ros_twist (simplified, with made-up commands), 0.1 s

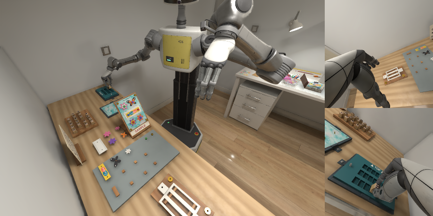R 300 -642 69, 0 0 -100, 95 -31 -1, 4, tips 16 36 134, 18 64 135, 7 48 68, -11 46 60. L 593 356 474, 0 0 -100, -100 0 0, 104, tips 9 10 133, 25 -112 135, 7 -113 135, -11 -113 131. Base. Camera 1015 451 712, -65 -43 -63, -52 85 -4

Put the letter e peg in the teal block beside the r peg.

right_twist: {linear: {x: -0.004, y: 0.002, z: -0.007}, angular: {x: 0.00, y: 0.00, z: 0.00}}
right_gripper: {position: 0.000}
right_thumb: {thumb_x: 0.000, thumb_y: 0.000, thumb_z: 0.000}
right_index: {index_x: 0.000, index_y: 0.000, index_z: 0.000}
right_middle: {middle_x: 0.000, middle_y: 0.000, middle_z: 0.000}
right_ring: {ring_x: 0.000, ring_y: 0.000, ring_z: 0.000}
left_twist: {linear: {x: 0.000, y: 0.000, z: 0.000}, angular: {x: 0.00, y: 0.00, z: 0.00}}
left_gripper: {position: 0.104}
left_thumb: {thumb_x: 0.000, thumb_y: 0.000, thumb_z: 0.000}
left_index: {index_x: 0.000, index_y: 0.000, index_z: 0.000}
left_middle: {middle_x: 0.000, middle_y: 0.000, middle_z: 0.000}
left_ring: {ring_x: 0.000, ring_y: 0.000, ring_z: 0.000}
cmd_vel: {linear: {x: 0.000, y: 0.000}, angular: {z: 0.00}}
